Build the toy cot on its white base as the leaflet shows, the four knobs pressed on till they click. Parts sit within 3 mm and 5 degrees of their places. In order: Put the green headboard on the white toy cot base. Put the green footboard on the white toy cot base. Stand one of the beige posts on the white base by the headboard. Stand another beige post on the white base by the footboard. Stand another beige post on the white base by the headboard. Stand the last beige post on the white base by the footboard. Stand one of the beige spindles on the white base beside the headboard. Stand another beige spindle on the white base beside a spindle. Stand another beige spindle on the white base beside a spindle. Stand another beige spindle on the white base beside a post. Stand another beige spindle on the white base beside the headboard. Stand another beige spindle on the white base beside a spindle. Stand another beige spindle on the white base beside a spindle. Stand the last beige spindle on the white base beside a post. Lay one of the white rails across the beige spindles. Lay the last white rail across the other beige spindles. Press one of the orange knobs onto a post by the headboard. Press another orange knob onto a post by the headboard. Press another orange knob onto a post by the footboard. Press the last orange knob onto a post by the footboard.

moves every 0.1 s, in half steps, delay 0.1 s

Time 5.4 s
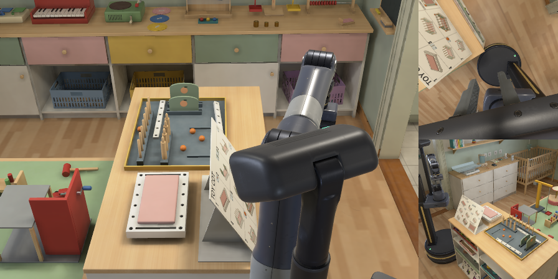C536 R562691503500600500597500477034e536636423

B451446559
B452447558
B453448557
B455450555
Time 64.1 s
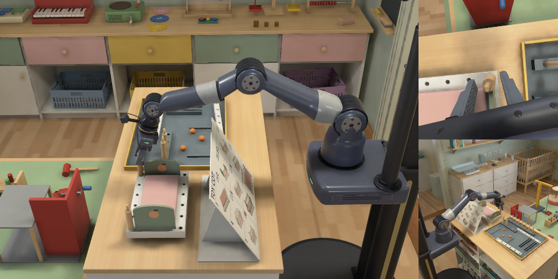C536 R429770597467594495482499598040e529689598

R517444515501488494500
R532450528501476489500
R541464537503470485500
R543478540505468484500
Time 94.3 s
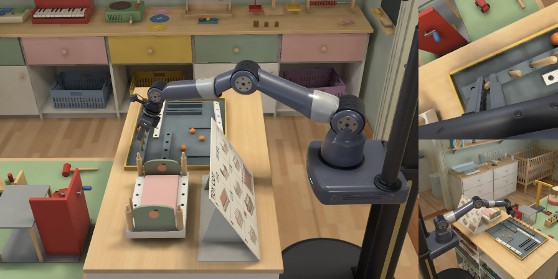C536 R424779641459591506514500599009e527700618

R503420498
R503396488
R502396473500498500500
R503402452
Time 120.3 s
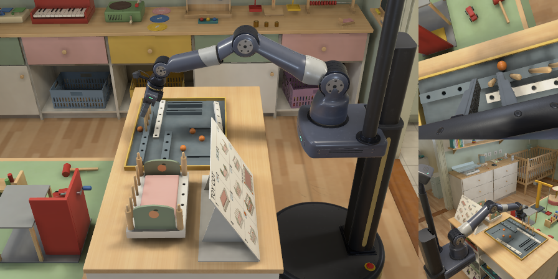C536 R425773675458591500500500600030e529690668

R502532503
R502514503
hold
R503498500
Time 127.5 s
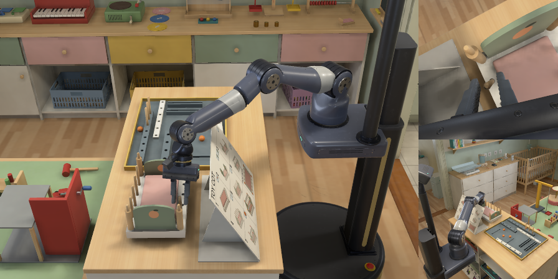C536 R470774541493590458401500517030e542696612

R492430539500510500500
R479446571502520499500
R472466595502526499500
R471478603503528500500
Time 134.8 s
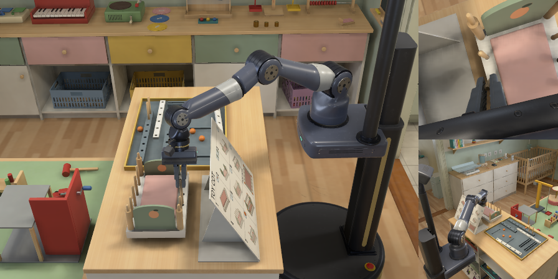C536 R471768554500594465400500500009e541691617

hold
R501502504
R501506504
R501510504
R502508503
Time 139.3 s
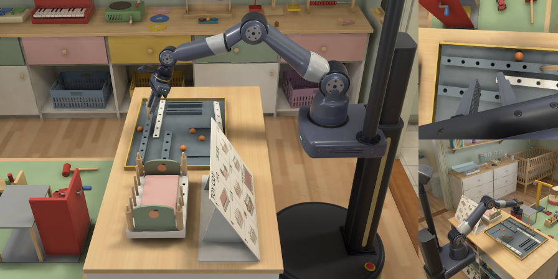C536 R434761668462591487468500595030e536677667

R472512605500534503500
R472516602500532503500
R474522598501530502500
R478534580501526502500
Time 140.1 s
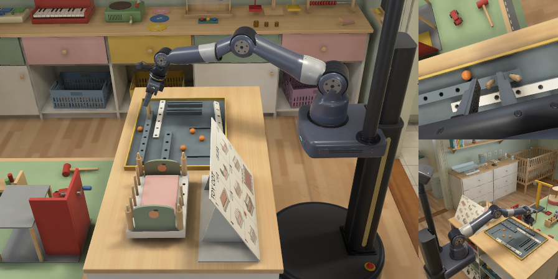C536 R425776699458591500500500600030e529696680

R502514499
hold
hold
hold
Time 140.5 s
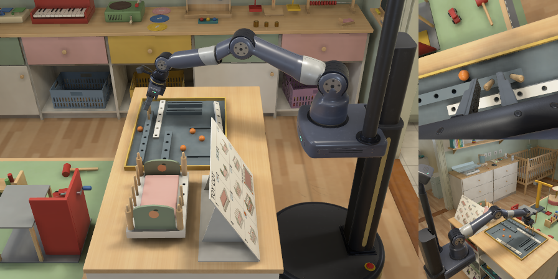C536 R425779699458591500500500600030e528698680

hold
hold
R502500499
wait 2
R502498499
hold
R503498500500500500470
R503498500
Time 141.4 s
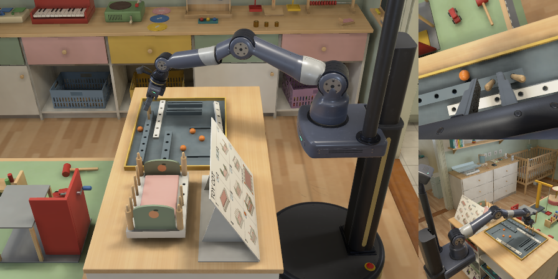C536 R425779698458591500500500600029e528698680

hold
hold
hold
hold
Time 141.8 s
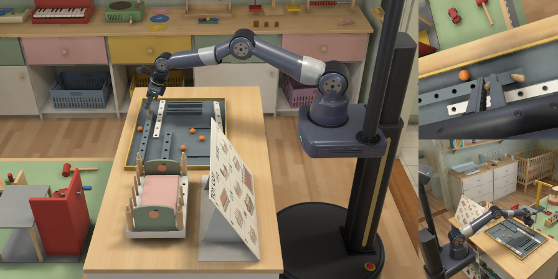C536 R425779698458591500500500600009e528698680

R503496500
R503466500
R503430498
R511420469500490500500
R525436430500476500500
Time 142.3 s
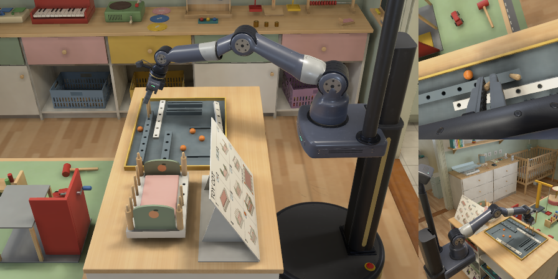C536 R425770698458591500499500600009e529694680

R532450404500468500500
R535458398500466500500
R535466395499464498500
R535468395499464498500
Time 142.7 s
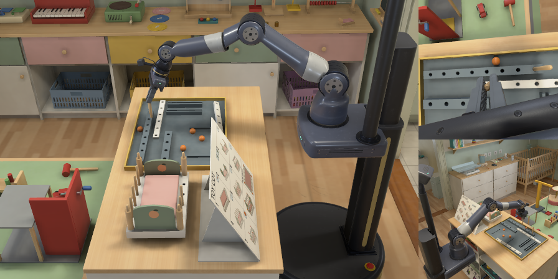C536 R432760678459591491476499597009e535680673

R537470394497464500500
R538472395498464501500
R538474395500462500500
R538476392499462498500
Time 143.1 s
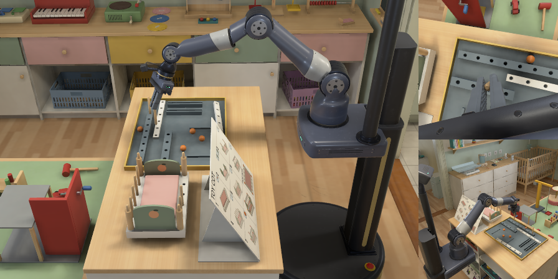C536 R440754654463590479451499587009e540671665

R537478394499464498500
R537480394500462500500
R539482394500462500500
R539484394500462500500
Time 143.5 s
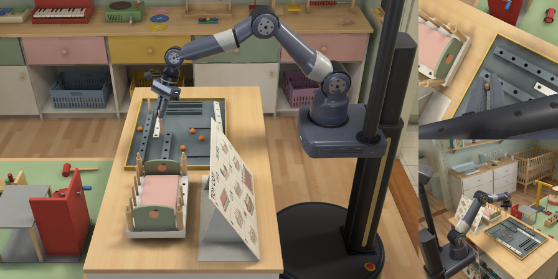C536 R448750631471591470428500569009e544667656

R541488395499464498500
R539490394497464500500
R539494394498462501500
R541498395500462500500
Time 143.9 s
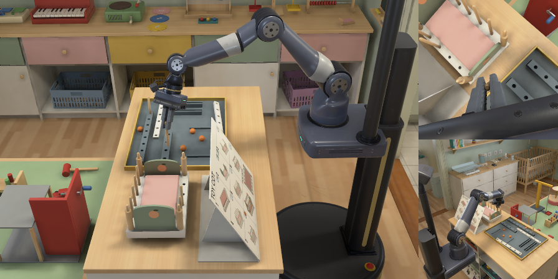C536 R456747608480591463412500547009e546666647

R539506394499462498500
R539512394499462498500
R538522402498464501500
R538536405498466501500
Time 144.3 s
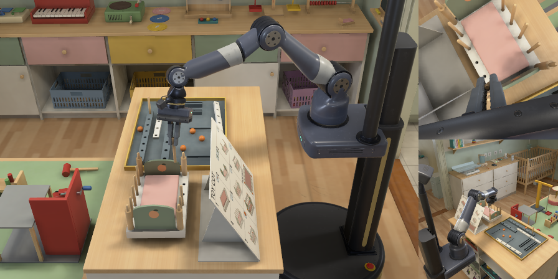C536 R464750584492591459402500520009e545669638

R532554420500472500500
R525570438500478500500
R514564466498488501500
R507546490
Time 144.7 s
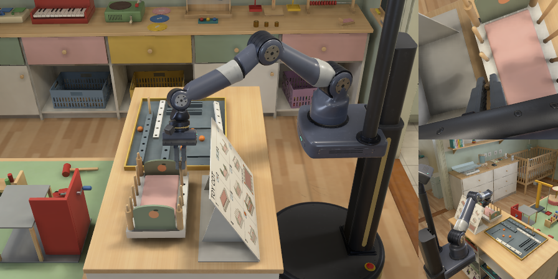C536 R471763568500591458400500501009e543678628

R503524500
R501508502
hold
R501498502500498500500
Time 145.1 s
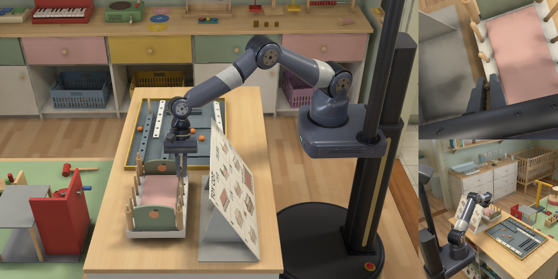C536 R471768567500591458400500500009e541681626

hold
hold
R504496502
hold
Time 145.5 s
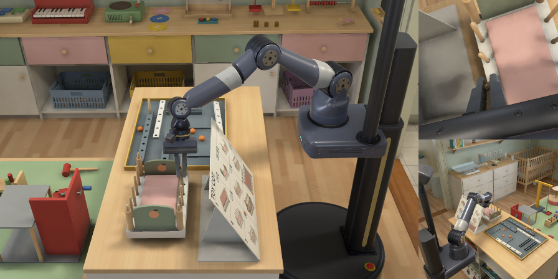C536 R471768567500591458400500499009e541682626

R502498503
R501502504
R502506506
R504508505
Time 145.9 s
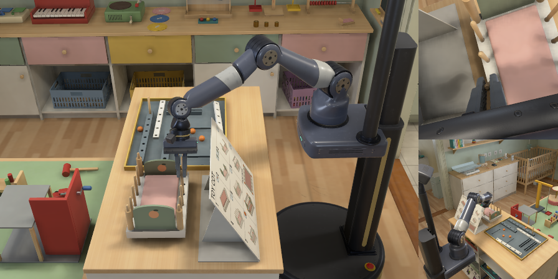C536 R471768568500591458400500499009e541681626

R504510502
R503510500
R501510502
R502510503
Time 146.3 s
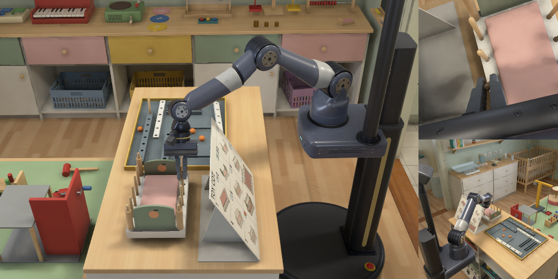C536 R471771568500591458400500499009e541682626

R502510503
R502508503
R504508502
R503508500
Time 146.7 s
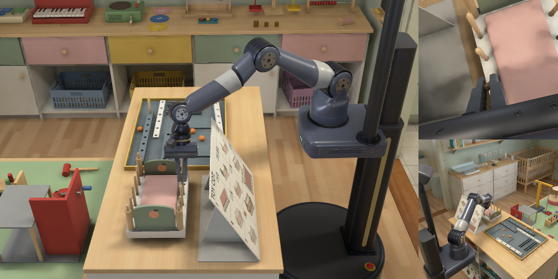C536 R471773568500591458400500500009e540683626

R503508500
R502504503499500498500
R502500503
hold
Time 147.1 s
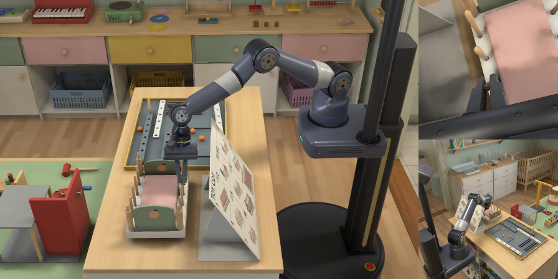C536 R471775568500591457400500500009e540684626

hold
R503500500500500500521
hold
hold
R502496503
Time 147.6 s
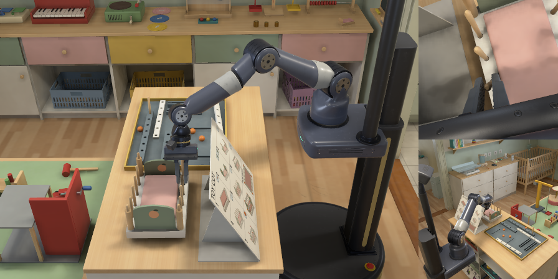C536 R471775568500591458400500500019e540684626

hold
hold
R502484503
R502452503
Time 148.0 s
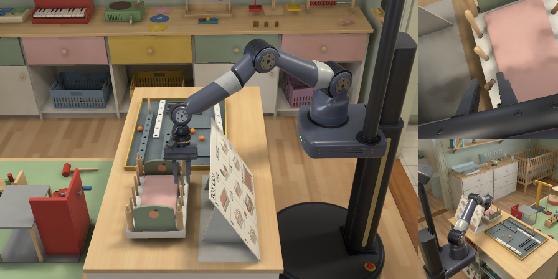C536 R471775568501591458400500500030e540684626

R497430515500504500500
R487434545500516500500
R477454575500526500500
R470468596500532500500
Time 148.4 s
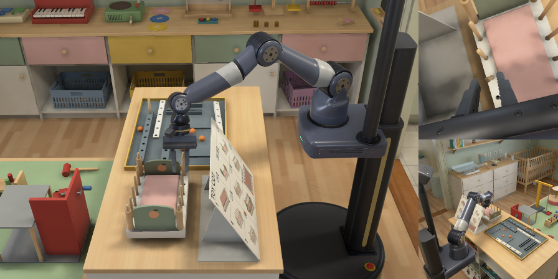C536 R470764572498591458400500505030e542678629

R470480602500536500500
R468488603500536500500
R469492604500536500500
R469494604501536502500
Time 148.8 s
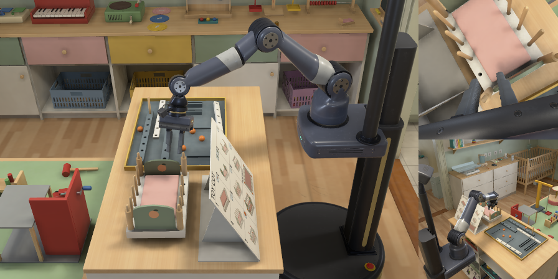C536 R462759593488590459405501530030e544671640

R469496604501536502500
R469496604500536500500
R469498604500534500500
R469500604500536500500
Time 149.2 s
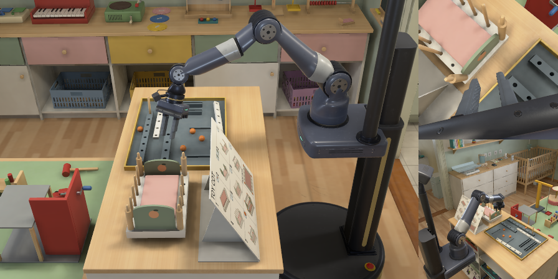C536 R455758615477590464416501555030e544668649

R469500604500536500500
R469500604501536502500
R469502604503536500500
R469504604502536499500
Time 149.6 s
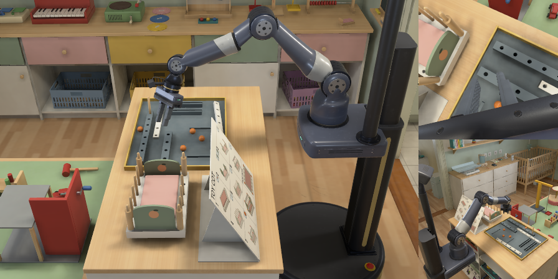C536 R448758638468590471434500575030e543668658

R469504607500536500500
R472504605501534502500
R472504605501534502500
R471506603501536502500
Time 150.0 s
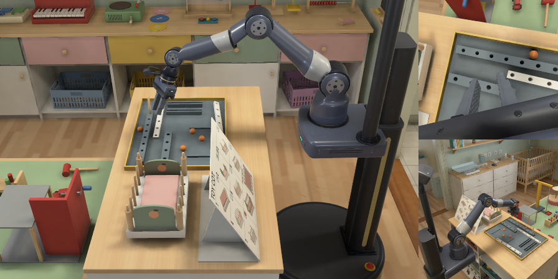C536 R440760661462591481456500590030e540672666

R471508603500536500500
R469508604500536500500
R472510605501536502500
R474512604501536502500
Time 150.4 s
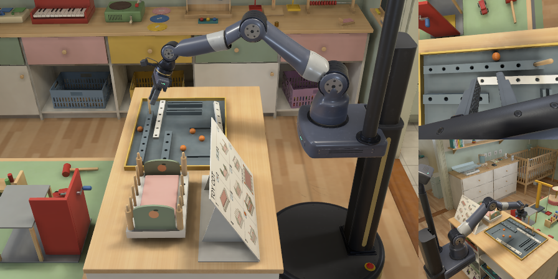C536 R433762683459591492481501598030e536679674

R474516604501534502500
R475522595500532500500
R479534577500528500500
R490548540
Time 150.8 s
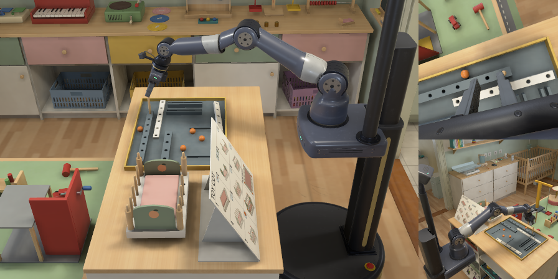C536 R427766705458591502507501600030e531691683

R499556511
R502548499501500502500
R502536499
R502516499
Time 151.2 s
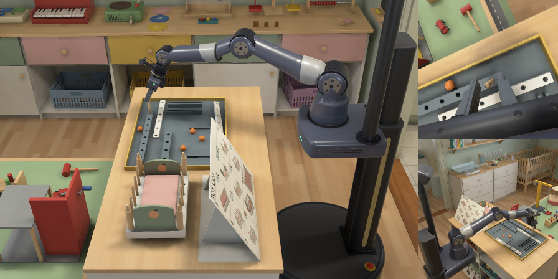C536 R426777711458591505513500599030e529700685

hold
hold
R503498500500500500470
hold
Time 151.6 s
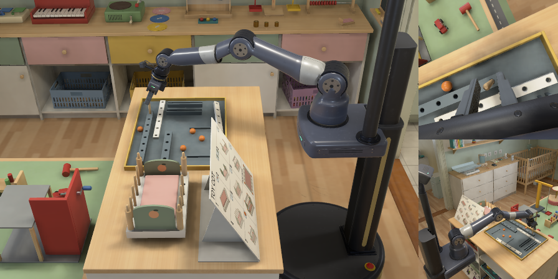C536 R425779711458591505513500599030e528701685

hold
R502498499
hold
hold
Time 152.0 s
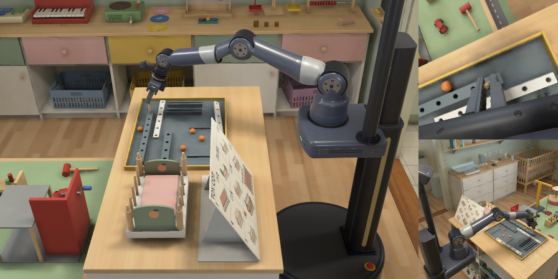C536 R426779711458591505513500599009e528701685

R503496500
R503466500
R503430498
R511414471500490500500
R521426436500478500500
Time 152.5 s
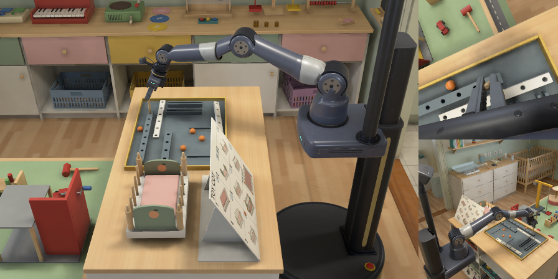C536 R426772710458590506513500599009e529697685

R530436411500470500500
R532444404500468500500
R534448400500466500500
R534454400500466500500
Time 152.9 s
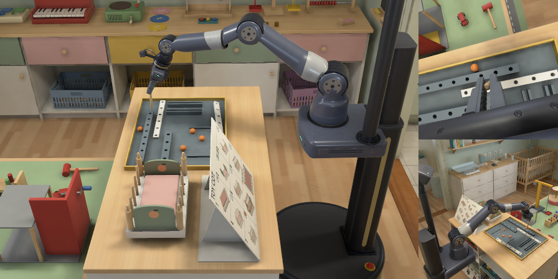C536 R431758694457590497494500600009e536681678

R536454399499466498500
R534458400499466498500
R536460399500466500500
R538462398500466500500
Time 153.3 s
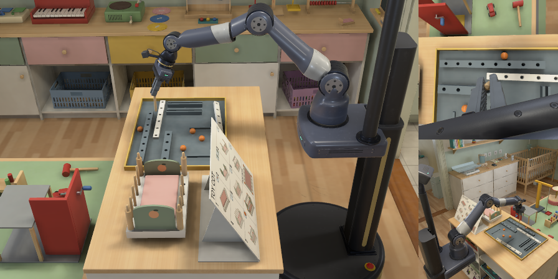C536 R438748672459590487469500595009e542669670

R538462395499464498500
R538466395497462500500
R538470395498462501500
R538472395500464500500
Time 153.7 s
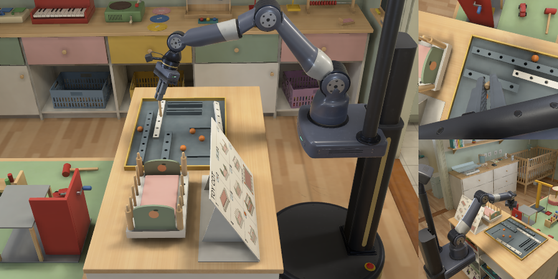C536 R446741649464590476444500583009e548662662

R538476392500464500500
R539480394499464498500
R539486394497462500500
R539490394498462501500
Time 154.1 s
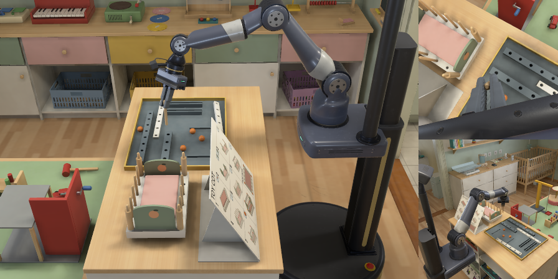C536 R454736626472590468424500565009e552659654

R541500395500464500500
R542510394500464500500
R539526400497464500500
R535540405497466500500
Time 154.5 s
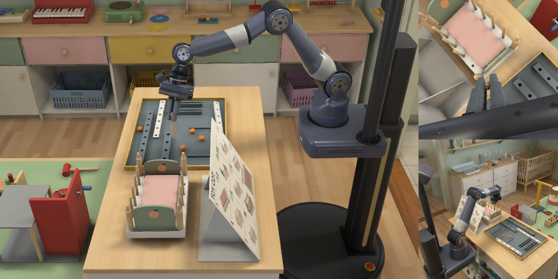C536 R463736603482590461409499542009e553660646

R531562418500472500500
R527578434500476500500
R518590458498484501500
R511594479498492501500
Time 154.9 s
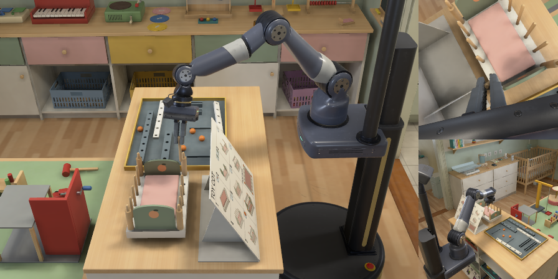C536 R469749585491590458402500521009e549666637

R507576492
R504552499
R502526503500500500500
hold
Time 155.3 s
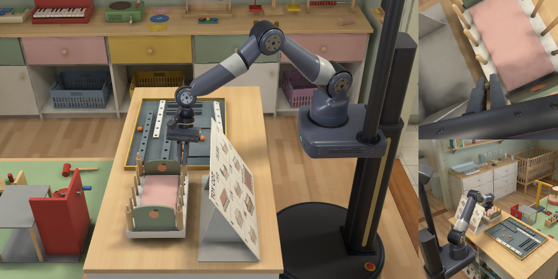C536 R471766581492590457402500517009e545672634

hold
R501498502
hold
R502502503
R502504506
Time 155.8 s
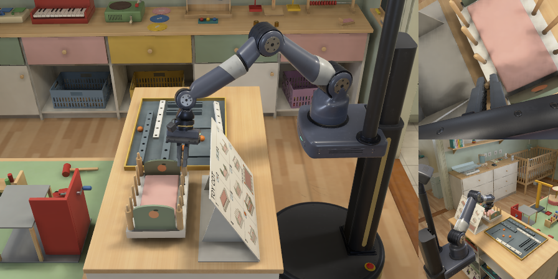C536 R471768581492590457402500517009e544673634

R502508506
R502510503
R501510502
R501508502
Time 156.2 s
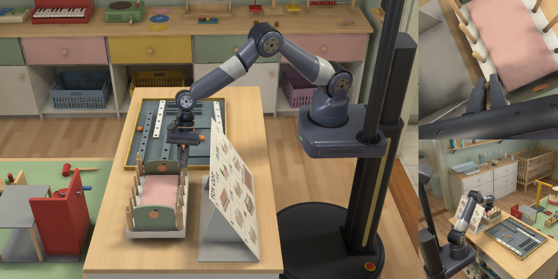C536 R471770582492590457401500517009e543674634

R501508502
R504508502
R504510502
R501510502
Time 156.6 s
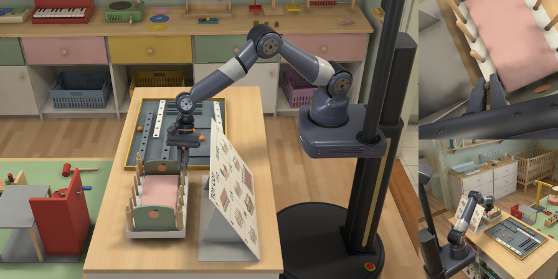C536 R471772582492590457402500517009e543675633

R501510502
R501508502
R502506503
hold
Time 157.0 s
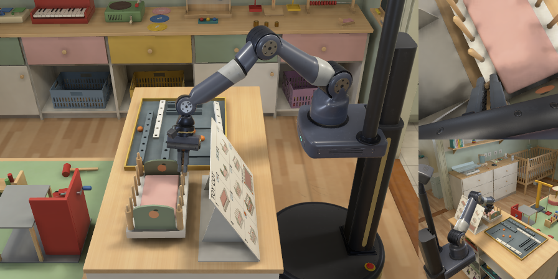C536 R471774582492590458402500517009e542676633

hold
R503500500500500500529
hold
hold
